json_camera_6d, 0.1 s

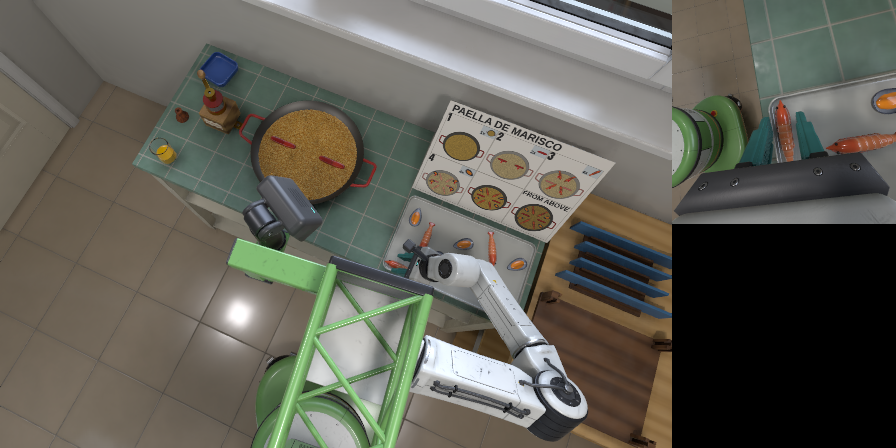R 180 113 1199, -45 3 89, 43 -87 24, 34. Base. Camera 2004, 0 -27 -96
{"arm": {"position": [0.180, 0.113, 1.199], "rotation": [-0.783, -0.492, -0.380, 0.429, -0.870, 0.242], "gripper": 0.034}, "base": [0.000, 0.000, 0.000]}

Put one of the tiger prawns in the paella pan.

{"arm": {"position": [0.181, 0.112, 1.204], "rotation": [-0.784, -0.491, -0.379, 0.428, -0.871, 0.242], "gripper": 0.034}, "base": [0.000, 0.000, 0.000]}
